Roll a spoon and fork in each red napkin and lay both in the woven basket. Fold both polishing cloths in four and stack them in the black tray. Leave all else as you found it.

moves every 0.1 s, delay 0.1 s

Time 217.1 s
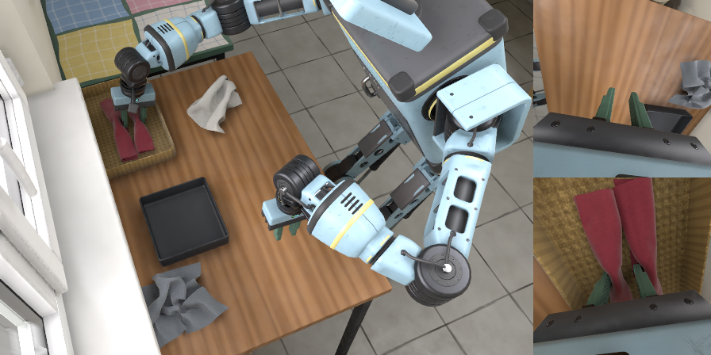C555 R409786490482598493410481462040e482725540 L515759386492600497408491462026e582714342

R502478501
R506473501e497487512
R509470502499502499500
R515470504499505498496
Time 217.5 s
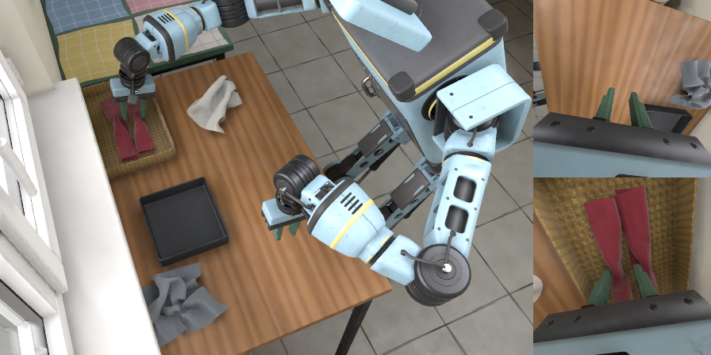C555 R410776491482598493410481462040e481722543 L515759386492600497408491462026e582714342

R527470503500508497500
R538471502500510496495
R544478500500512495500
R544488500500513495500
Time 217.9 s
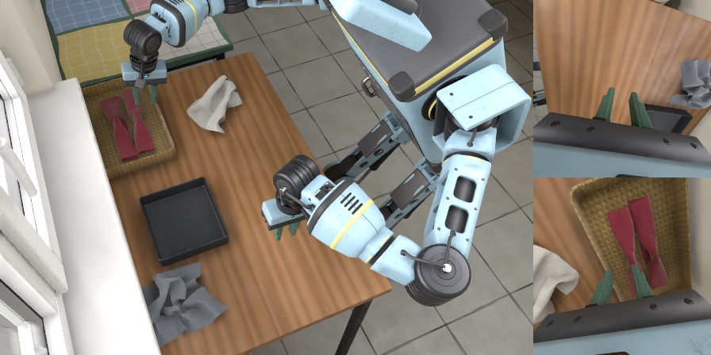C555 R423764492485599494405484474033e482718553 L515759386492600497408491462026e582714342

R541496498500514495500
R539499498500516495497e504502512
R539500497501517495500e503501509
R539499496501516495500
